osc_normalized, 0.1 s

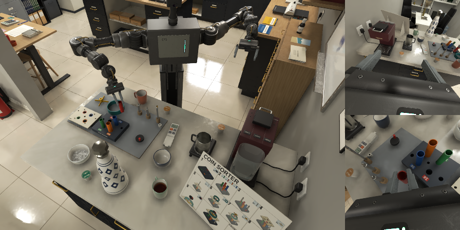R 471 -372 146, 65 28 -70, 40 -92 0, 23. L 338 432 361, 84 -41 -36, -46 -88 -8, 110. Base. Camera 1453 -108 1090, -67 5 -74, 8 100 0

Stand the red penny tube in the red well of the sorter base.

[0.051, -0.089, 0.020, 0.005, -0.003, -0.128, 1.00, 0.000, 0.000, 0.000, 0.000, 0.000, 0.000, -1.00, 0.000, 0.000, 0.000]
